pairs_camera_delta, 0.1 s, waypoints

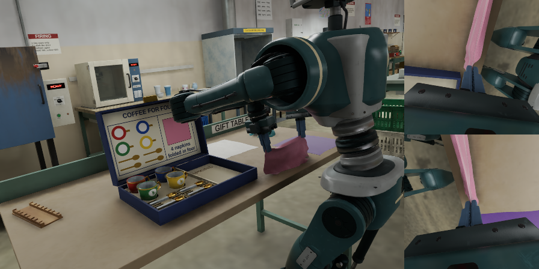R 423 2 1249, 10 99 2, -61 4 79, 2. L 246 54 1111, 30 94 17, 61 -5 -79, 2. Base. Camera 449, -10 -97 -24

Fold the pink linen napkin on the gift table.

R: position x=-17 y=+6 z=+25 rotation rx=-1.4 ry=+0.4 rz=-1.2 grip=-2 | L: position x=-19 y=+6 z=+25 rotation rx=-1.5 ry=+0.1 rz=-0.9 grip=-2 | base forward=+0 left=+0 turn_left=+0.0
